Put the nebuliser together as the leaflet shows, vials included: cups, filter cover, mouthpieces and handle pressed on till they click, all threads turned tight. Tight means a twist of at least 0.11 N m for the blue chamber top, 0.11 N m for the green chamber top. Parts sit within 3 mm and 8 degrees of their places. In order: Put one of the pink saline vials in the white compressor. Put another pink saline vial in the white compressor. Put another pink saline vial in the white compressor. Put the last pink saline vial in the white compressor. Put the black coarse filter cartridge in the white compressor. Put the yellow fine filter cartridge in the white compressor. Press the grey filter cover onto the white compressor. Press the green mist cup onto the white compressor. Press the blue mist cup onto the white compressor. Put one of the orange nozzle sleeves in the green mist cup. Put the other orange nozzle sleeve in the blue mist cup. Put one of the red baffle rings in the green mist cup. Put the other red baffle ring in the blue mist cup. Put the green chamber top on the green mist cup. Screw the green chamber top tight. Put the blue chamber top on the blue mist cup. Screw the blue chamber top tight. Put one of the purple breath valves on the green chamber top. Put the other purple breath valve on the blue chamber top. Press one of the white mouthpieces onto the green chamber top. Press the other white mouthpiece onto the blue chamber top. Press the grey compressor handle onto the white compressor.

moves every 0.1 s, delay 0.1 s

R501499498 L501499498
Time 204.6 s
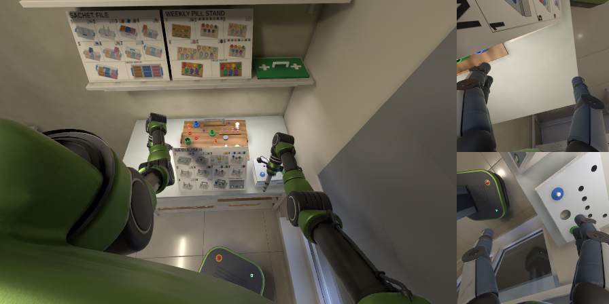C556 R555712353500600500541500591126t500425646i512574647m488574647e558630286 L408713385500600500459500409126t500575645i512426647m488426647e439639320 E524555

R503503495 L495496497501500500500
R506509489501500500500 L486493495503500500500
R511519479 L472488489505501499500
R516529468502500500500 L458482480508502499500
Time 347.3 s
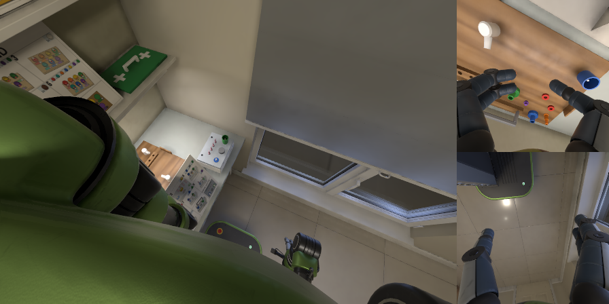C562 R563732237504599510542489590126t500425646i512574647m488574647e535642175 L390729305497600509500509400048t500533630i512468631m488469631e459657266 E525562

L474511431495461498500
L478513440495465497500
L482516450496470496500
L487520464497478497500
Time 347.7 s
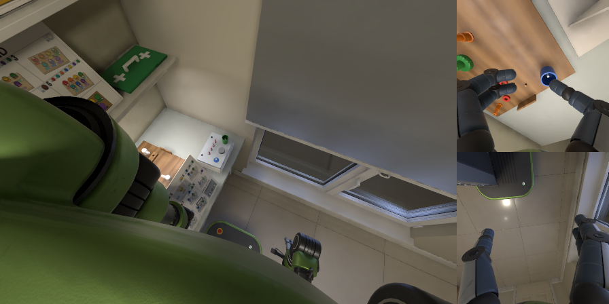C562 R563732237504599510542489590126t500425646i512574647m488574647e535642175 L382733283498600503541504409048t500533630i512468631m488469631e453657269 E525562

L492523476498486498500
L497523487498492499500
L499520494
L501514498
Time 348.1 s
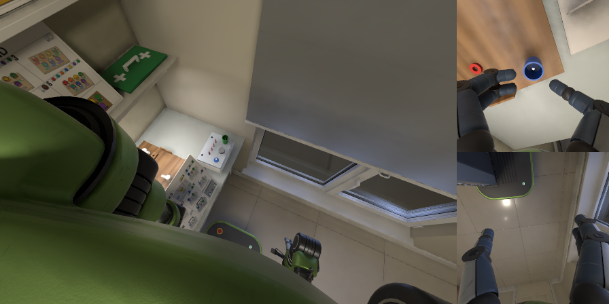C562 R563732237505599510542489590126t500425646i512574647m488574647e535642175 L379740276500600501555500417048t500533630i512468631m488469631e448657270 E525562

hold
hold
L500500500
hold
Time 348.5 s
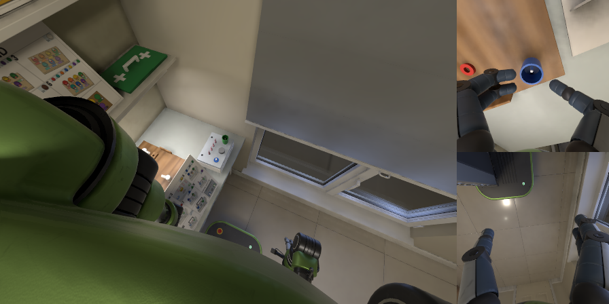C562 R563732237505599510542489590126t500425646i512574647m488574647e535642175 L379743275500600500556500417048t500533630i512468631m488469631e447656270 E525562

hold
hold
hold
L501500501
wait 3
L501505500
L502511501
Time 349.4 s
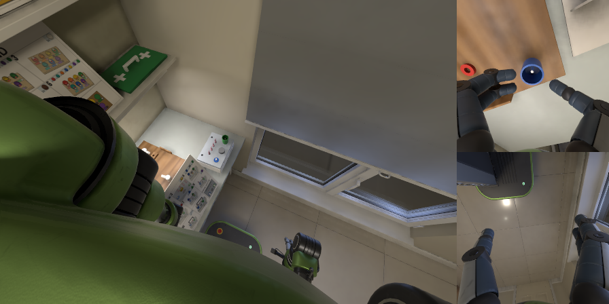C562 R563732237505599510542489590126t500425646i512574647m488574647e535642175 L379743275500600500556500417048t500533630i512468631m488469631e447656270 E525562

L502517501
L501520501
L501518500
L501514500
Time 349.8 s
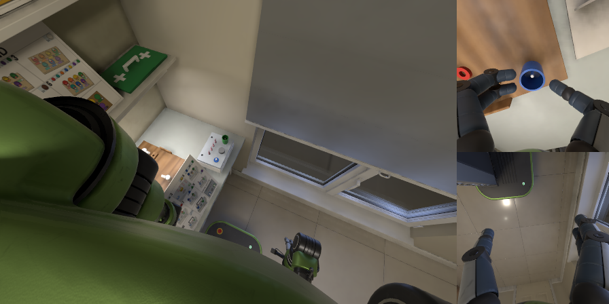C562 R563732237505599510542489590126t500425646i512574647m488574647e535642175 L379748276500600500556500417048t500533630i512468631m488469631e445656271 E525562

L501508500
L500504500
hold
Lt500496500i500504500m500504500
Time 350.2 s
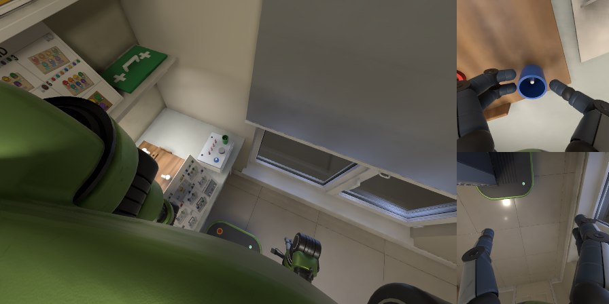C562 R563732237505599510542489590126t500425646i512574647m488574647e535642175 L379751276500600500556500417048t500533630i512468631m488469631e444656271 E525562

Lt500490500i500505500m500505500
Lt500495500i500505500m500505500
Lt500495500i500505500m500505500
Lt500499500i500505500m500501500
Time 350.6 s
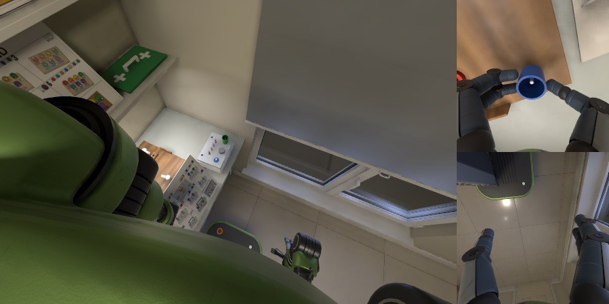C562 R563732237505599510542489590126t500425646i512574647m488574647e535642175 L379751276500600500556500417037t500527630i512473631m488473631e444656271 E525562

Li500501500
Lt500497498m500502499
Lt500495498i500501499m500503499
Lt500497498i500501499m500502499
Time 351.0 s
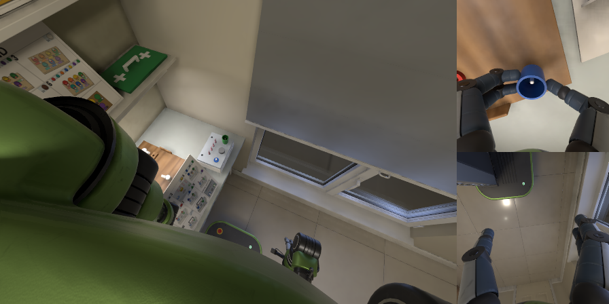C562 R563732237505599510542489590126t500425646i512574647m488574647e535642175 L379751276500600500556500417035t500526629i512474631m488473631e444656271 E525562

Lt500497499i500502499m500503499
hold
hold
L501490499
L501480500500501500500
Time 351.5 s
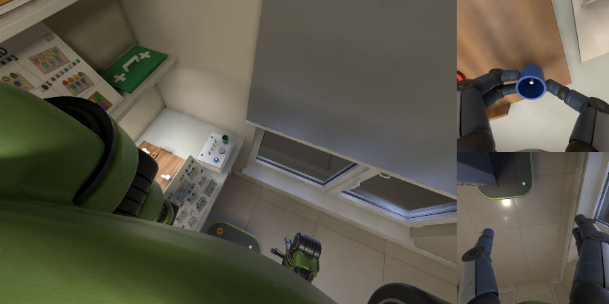C562 R563732237505599510542489590126t500425646i512574647m488574647e535642175 L379751276500600500556500417034t500525629i512474630m488473631e444656271 E525562

L502470504500503500500
L503465511500506501500
L508469526501514502500
L514477542502522502500t500497499i500503499m500504499
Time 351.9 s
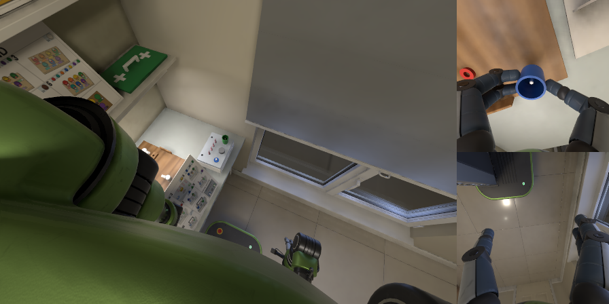C562 R563732237505599510542489590126t500425646i512574647m488574647e535642175 L380742278499600500552500415034t500525629i512474630m488473631e450657270 E525562

L522485558504529502500t500496499
L528489569505534501500
L534488574507537500500
L537485575508539499500
